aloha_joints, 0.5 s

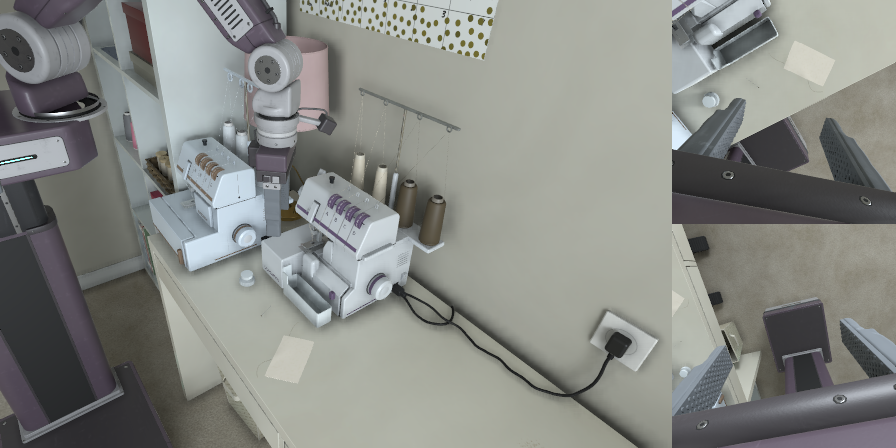R joints -29 24 84 0 72 29, 407 9 506, 0 0 -100, 0 -100 0, 110. L joints 37 43 97 0 41 11, 383 434 320, -1 0 -100, 74 -67 0, 77. Torso joints 849. Camera 939 96 740, -63 54 -56, 62 78 6
[0.649, 0.750, 1.692, -0.004, 0.707, 0.193, 0.70, -0.513, 0.422, 1.460, 0.000, 1.260, 0.513, 1.00, 0.849]

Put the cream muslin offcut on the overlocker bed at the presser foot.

[0.608, 0.921, 1.636, -0.009, 0.588, 0.615, 0.62, -0.513, 0.423, 1.459, 0.000, 1.261, 0.513, 1.00, 0.849]
